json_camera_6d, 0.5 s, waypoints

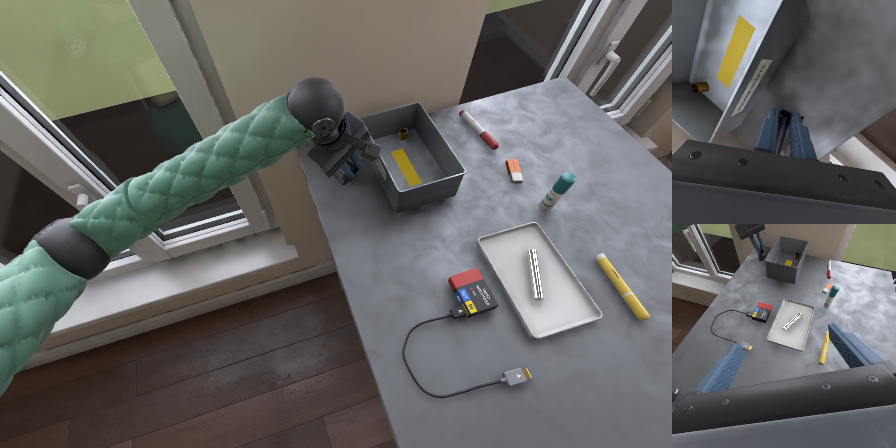R 421 128 312, -40 -28 87, 72 -69 11, 110. L 35 -118 708, 32 29 90, -69 72 1, 15. Camera 604, -6 -52 -85
{"right": {"position": [0.421, 0.128, 0.312], "rotation": [-0.575, -0.667, -0.474, 0.715, -0.691, 0.105], "gripper": 0.110}, "left": {"position": [0.035, -0.118, 0.708], "rotation": [0.645, 0.628, -0.435, -0.694, 0.720, 0.011], "gripper": 0.015}}

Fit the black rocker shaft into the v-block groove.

{"right": {"position": [0.421, 0.128, 0.311], "rotation": [-0.576, -0.667, -0.474, 0.715, -0.691, 0.104], "gripper": 0.110}, "left": {"position": [0.036, -0.114, 0.715], "rotation": [0.644, 0.630, -0.434, -0.695, 0.719, 0.012], "gripper": 0.000}}
